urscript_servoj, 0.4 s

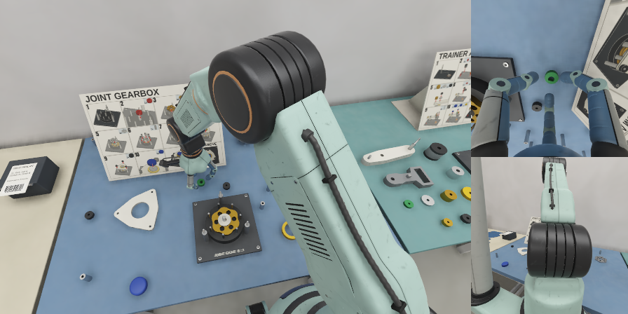R joints -27 40 97 -4 38 58, 461 245 40, 0 0 -100, 89 -46 0, 41, tips 0 -29 147, 24 14 146, -25 14 146. Torso joints 306. Base. Camera 43 197 700, 59 -11 -80, -18 -98 0
servoj([-0.4768, 0.7056, 1.6849, -0.0734, 0.6709, 1.0139])
rq_move(182)
set_thumb([0.000, -0.029, 0.147])
set_index([0.024, 0.014, 0.146])
set_middle([-0.025, 0.014, 0.146])
set_torso([0.306])
set_base([0.000, 0.000, 0.0000])

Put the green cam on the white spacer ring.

servoj([-0.4685, 0.7556, 1.6688, -0.0757, 0.6361, 1.0090])
rq_move(181)
set_thumb([0.000, -0.028, 0.146])
set_index([0.025, 0.015, 0.146])
set_base([0.000, 0.000, 0.0001])
